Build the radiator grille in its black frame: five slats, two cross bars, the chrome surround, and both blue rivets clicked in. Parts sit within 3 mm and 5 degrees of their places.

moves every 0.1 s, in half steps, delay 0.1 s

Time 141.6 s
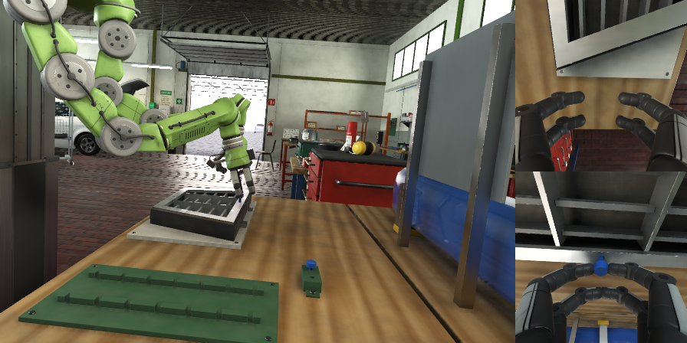C507 R495552524533594499499502600014t519485630i518515630m482506630r482494630e412511482 L479545595498600500400498507042t518529630i518471631m482471631r482529631e411503567

R496512498t500509494i501487495
R496510498
R499506497
R499502497
hold
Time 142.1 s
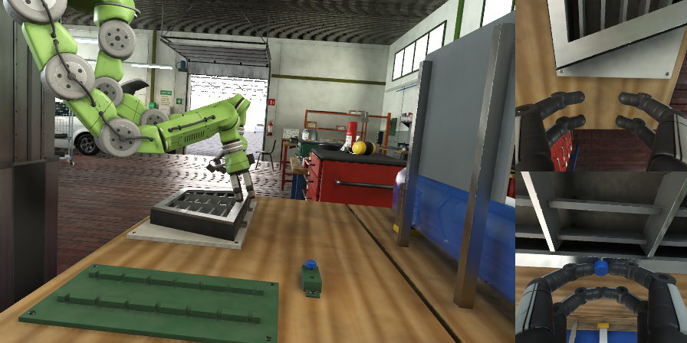C507 R495554524533594499499502600014t519486630i518516631m482506630r482494630e412512482 L479545595498600500400498507042t518529630i518471631m482471631r482529631e411503567

R496500498
hold
Rt500506496i501490495m500492495r500508495
Rt500502499i500496499m500497499r500503499
Rt500499500i500500501m500501500r500499500
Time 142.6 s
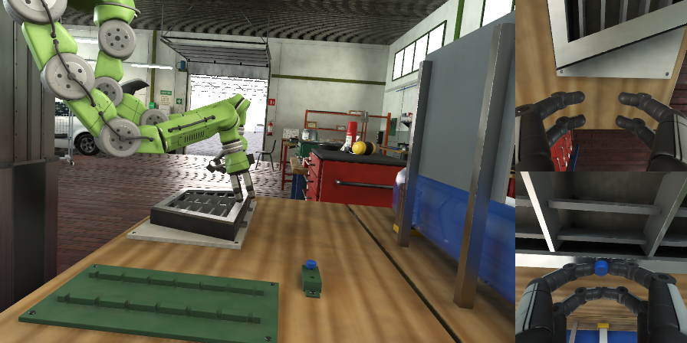C507 R495554524533594499499502600014t519485630i518516631m482506630r482494630e412512482 L479545595498600500400498507042t518529630i518471631m482471631r482529631e411503567

Rt500499500i500501500
R496496498t500499499i500502500m500502499r500498499
R498492499t500498499i500503500m500502499r500498499
R498488499t500495500i500506500m500507500r500493500
Rm500511501r500489501
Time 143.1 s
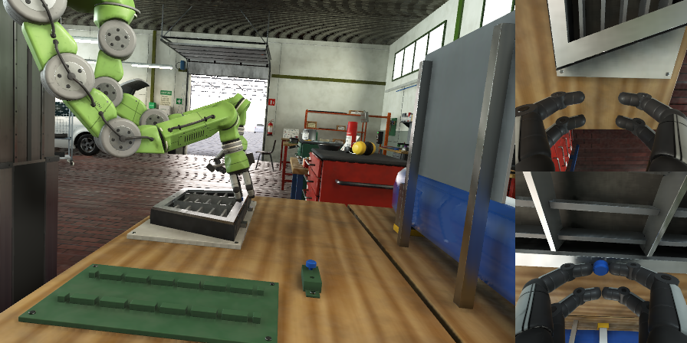C507 R495553524533594499499502600022t519481630i518519631m482510629r482491630e412512482 L479545595498600500400498507042t518529630i518471631m482471631r482529631e411503567

Rt499498501i500502500r500490501
Rt499501501i500498500
hold
Rt500506500i500497499m500497500r500503500
Rt500507499i500494499m500495500r500505500
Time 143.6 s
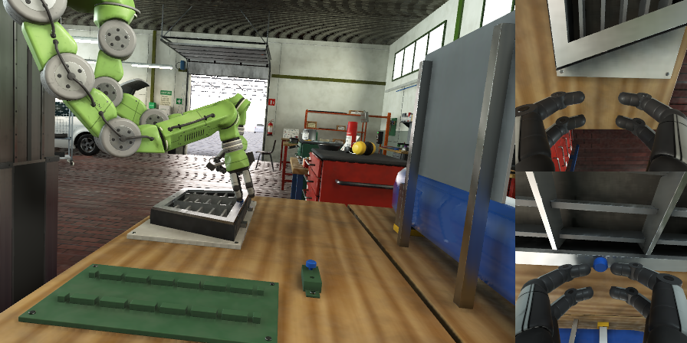C507 R495553524533594499499502600022t518481631i518519631m482518630r482481631e412512482 L479545595498600500400498507042t518529630i518471631m482471631r482529631e411503567

R499500497t500506500r500505500
Ri500495500m500495500r500505500
R498500499t500498500i500500501m500495500r500505500
Rm500495500r500505500
Ri500501500m500495500r500505500
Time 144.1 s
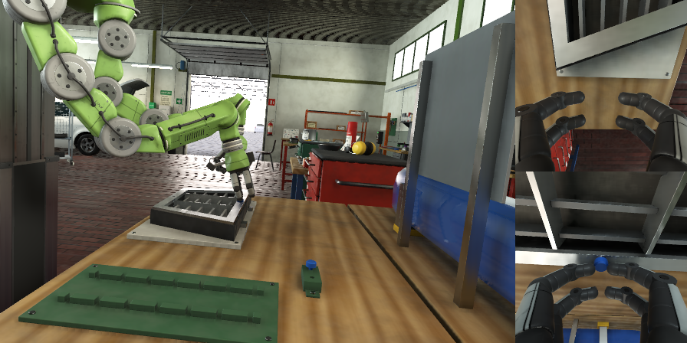C507 R495553524533594499499502600015t518484631i518516631m482511631r482489631e412512482 L479545595498600500400498507042t518529630i518471631m482471631r482529631e411503567

Rm500495500r500505500
Rm500495500r500505500
Rt500505498i500493497m500495497r500505497
Rt500514493i500480489m500484488r500516488
Rt500515491i500478486m500481485r500519485
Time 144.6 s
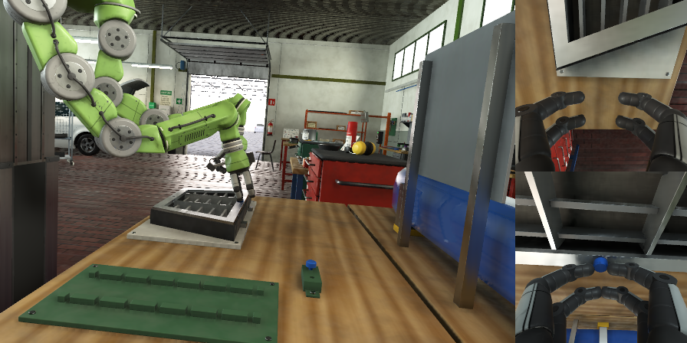C507 R495553524533594499499502600014t518485630i518515630m482506630r482494630e412512482 L479545595498600500400498507042t518529630i518471631m482471631r482529631e411503567

R496500498t500514492i500479487m500483487r500518487
R496506498t500515491i500478486m500482487r500518487
R498512499t500512494i500482491m500487492r500513492
R498518499t500513492i500480489m500485490r500515490
R496524498t500515491i500478486m500482487r500518487
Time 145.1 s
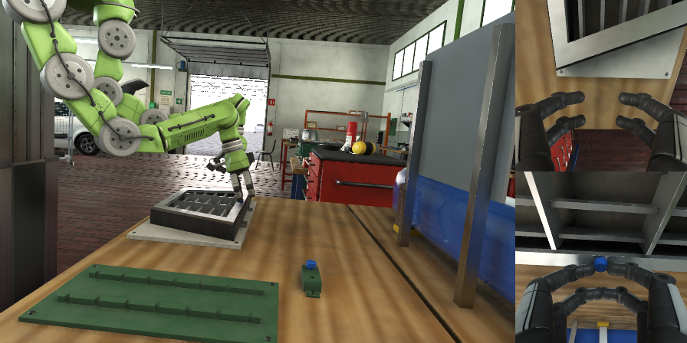C507 R495553524533594499499502600013t518485630i518515630m482505629r482495629e412512482 L479545595498600500400498507042t518529630i518471631m482471631r482529631e411503567

R497526496t500517490i500475484m500480485r500521485
R496526498m500479485r500521484
R496518498t501518490i500474484m500478484
R496512498t501518489i500473483m500478483r500522482
R496504498t501519488i500473482m500477482r500523482
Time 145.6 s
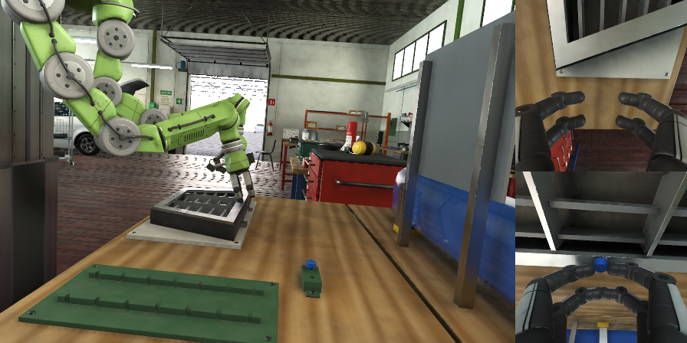C507 R495554524533594499498502600014t519485630i518515630m482505629r482495629e412511483 L479545595498600500400498507042t518529630i518471631m482471631r482529631e411503567

R496496498i500472481r500524481
R496492498t499520487i500471480m500476481r500524480
R496490498
Ri500472479m500477482r500523481
R498492499t501521485i500470476m500475480r500525479
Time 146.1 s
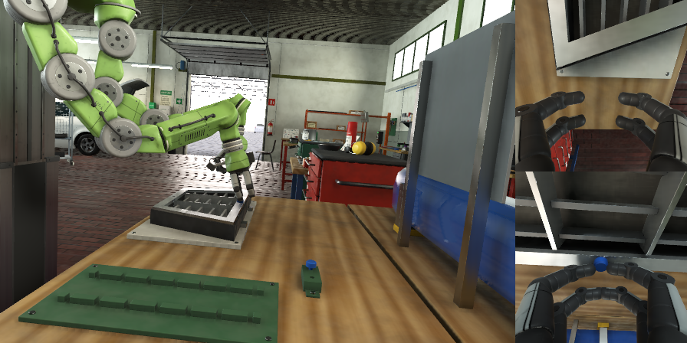C507 R495553524533594499499502600013t517486631i518515632m482505629r482495629e412512482 L479545595498600500400498507042t518529630i518471631m482471631r482529631e411503567

Rt502521483i500469474m500474478r500526477
hold
Rt500517487i500475482m500479484r500521484
Rt498508495i500490495m500492495r500508495
R496492500t498501500i500500501m500500501r500500501
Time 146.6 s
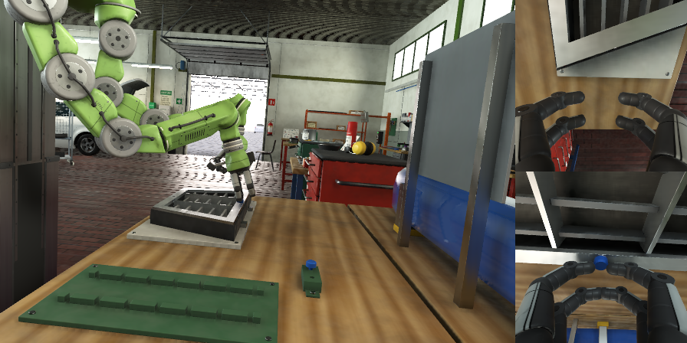C507 R495553524533594499499502600013t520485632i518515632m482505629r482495629e412512482 L479545595498600500400498507042t518529630i518471631m482471631r482529631e411503567

R496492498t499499500i500501500m500501500r500499500
R498492499t500497500i500502500m500502500r500499500
R496492498t499496499i500504499m500505499r500496499
R498486495t499492499i500509499m500513500r500487500
R504486484t500489500i500511499m500517501r500483500
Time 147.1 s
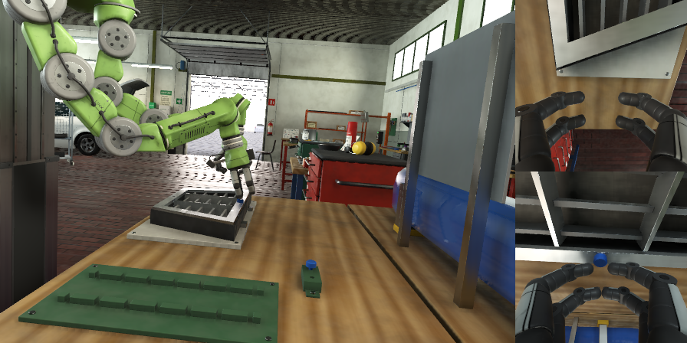C507 R495550524533594499499502600022t518481631i518519632m482511629r482489630e412511483 L479545595498600500400498507042t518529630i518471631m482471631r482529631e411503567

R511488467500502500500t500493500i500508499r500486501
R520492436500506500500t500498500i500502500
R530496412500506500500t500501499
R535500399502506501500i500499500
R537500395502508501500
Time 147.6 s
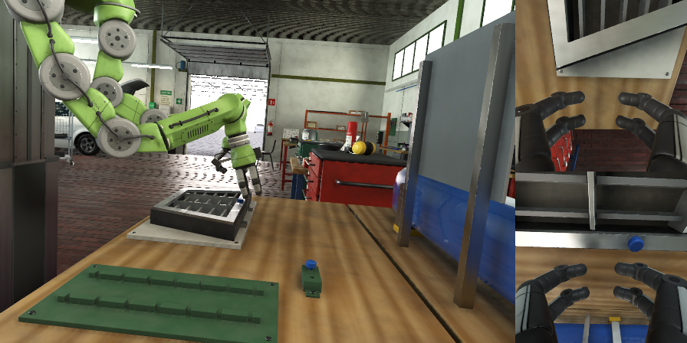C507 R502549506533595498503501600034t518475631i518525631m482525631r482475631e414512476 L479545595498600500400498507042t518529630i518471631m482471631r482529631e411503567

R538498393500508500500
R539498396499506502500
R538498398500506500500
R536498397500508500500
R535500394498508499500
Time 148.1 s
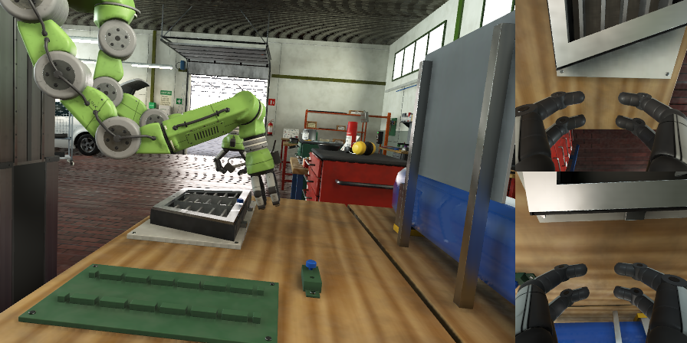C507 R513549478531595497509500600034t518475631i518525631m482525631r482475631e420511466 L479545595498600500400498507042t518529630i518471631m482471631r482529631e411503567

R537498395498508499500
R537498395500506500500
R539496396500506500500
R538498398500508500500
R537498400500508500500
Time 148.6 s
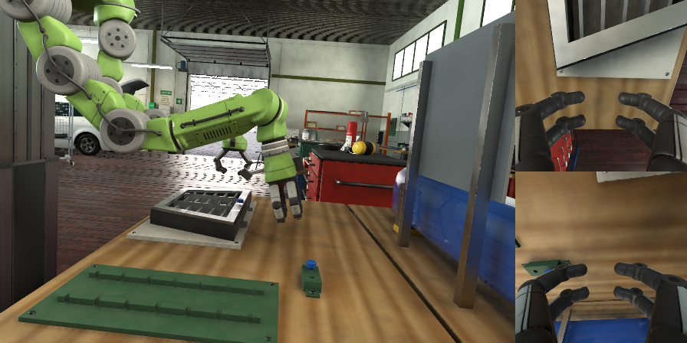C507 R524549449530595495516500599034t518475631i518525631m482525631r482475631e429505455 L479545595498600500400498507042t518529630i518471631m482471631r482529631e411503567

R533498402500506500500
R530498409499506497500
R526500425499506497500
R521506439500504500500
R515516454500504500500
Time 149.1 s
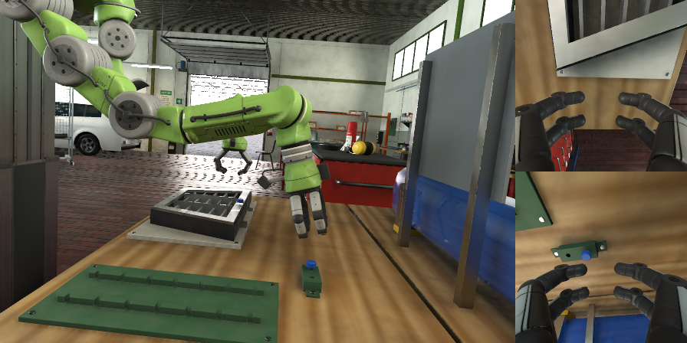C507 R532550427530595494521500598034t518475631i518525631m482525631r482475631e437496445 L479545595498600500400498507042t518529630i518471631m482471631r482529631e411503567

R510530469
R504538484
R502536492
R499524497
R496514500
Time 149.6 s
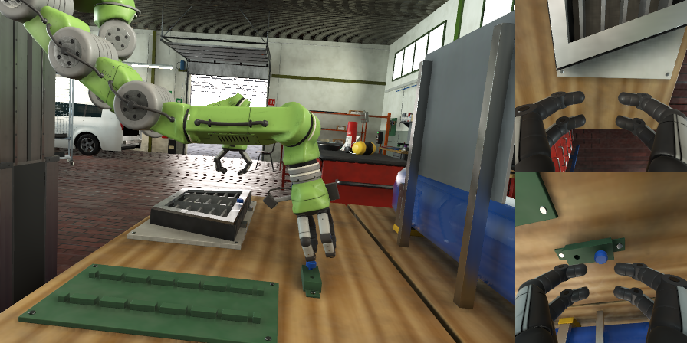C507 R534559422530595494522500598034t518475631i518525631m482525631r482475631e440493442 L479545595498600500400498507042t518529630i518471631m482471631r482529631e411503567

hold
hold
hold
R498498499
Rt500503500i500497500m500497500r500503500
R497500501t500505500i500495500m500495500r500505500
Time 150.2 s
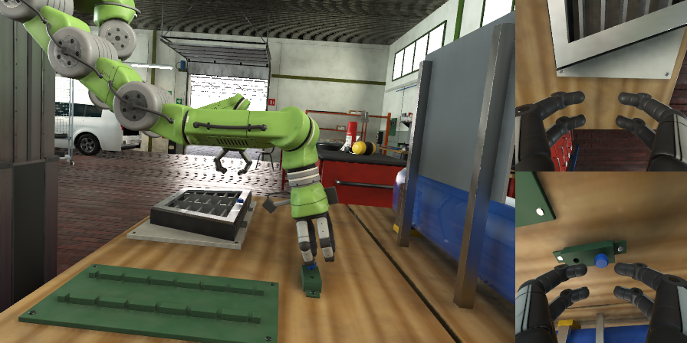C507 R534559422530595493522500598034t518475631i518525631m482525631r482475631e440493442 L479545595498600500400498507042t518529630i518471631m482471631r482529631e411503567

R497504501i500495500m500495500r500505500
R497510501t500503500i500495500m500495500r500505500
R497514501t500502500i500495500m500495500r500505500
R497512501t500502500i500495500m500495500r500505500
R496508500t500503500i500495500m500495500r500505500
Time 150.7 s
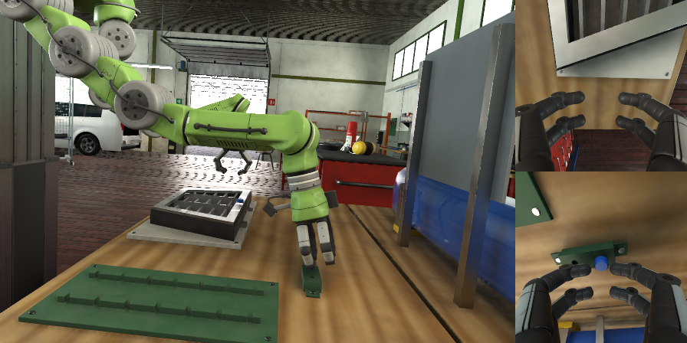C507 R534562422530595494522500598021t518481631i518518631m482517631r482483631e440492442 L479545595498600500400498507042t518529630i518471631m482471631r482529631e411503567

Rt500504500i500495500m500495500r500505500
Rt500499500i500499500m500495500r500505500
Ri500500499m500495500r500505500
Rm500495500r500505500
R498498499m500495500r500505500
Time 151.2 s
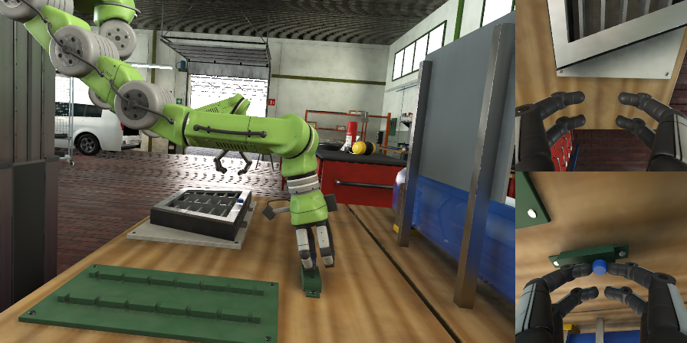C507 R534563422530595493522500598018t518481631i518516631m482510631r482490631e440493442 L479545595498600500400498507042t518529630i518471631m482471631r482529631e411503567

Rm500495500r500505500
Rt500504499i500496499m500498498r500502498
Rt500508497i500492496m500494495r500506495
Rt500510495i500488493m500490492r500510492
Ri500487493
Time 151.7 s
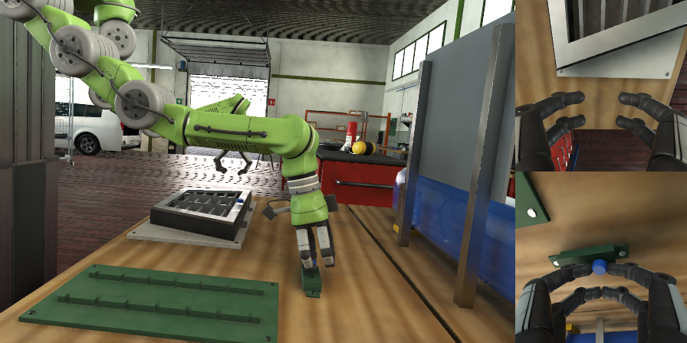C507 R534563422530595493522500598015t518483630i518515630m482506629r482494629e440492442 L479545595498600500400498507042t518529630i518471631m482471631r482529631e411503567

R497494501t500509496i500486493m500489494r500511494
R497488501
R496474500
R496462500
R497458501
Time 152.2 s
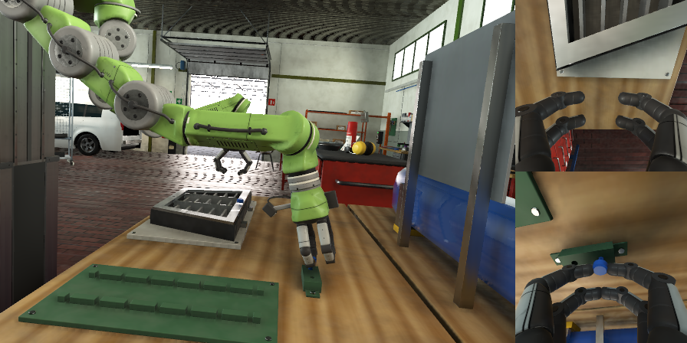C507 R534559422530595493522500598014t518484630i518514630m482506629r482494629e439493443 L479545595498600500400498507042t518529630i518471631m482471631r482529631e411503567

R497458501
R497470501
R498482499
hold
hold
